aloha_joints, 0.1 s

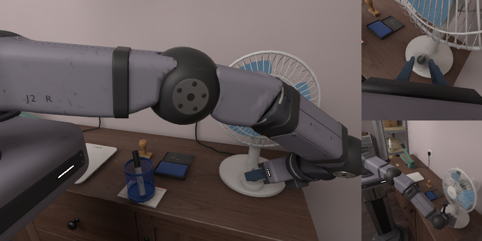R joints -27 87 36 -130 -72 61, 461 427 65, -40 61 -68, 83 55 1, 46. Torso joints 891. Camera 397 -106 452, -27 88 -40, 96 29 -1
[-0.472, 1.519, 0.626, -2.273, -1.257, 1.060, 0.36, 0.891]

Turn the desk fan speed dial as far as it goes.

[-0.501, 1.523, 0.643, -2.257, -1.224, 1.059, 0.36, 0.891]
